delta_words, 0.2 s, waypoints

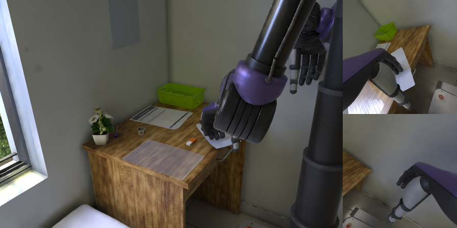R 547 429 1271, 0 100 0, 52 0 86, 118, tips 16 -21 214, 37 123 219, 7 123 219, -22 124 213, -48 128 191. L 233 667 1205, 4 100 -3, 37 -5 -93, 118, tips 16 22 214, 36 -122 219, 7 -123 219, -22 -124 213, -48 -128 191. Camera 1445, -1 41 91, 100 2 0

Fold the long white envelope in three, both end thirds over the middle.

R right 0 tipaway 0t500500500i500501500m500500500l500500500 L right 2 down 9 near 5 tipaway 7 tipleft 3 open 1i500499500m500500500r500500500
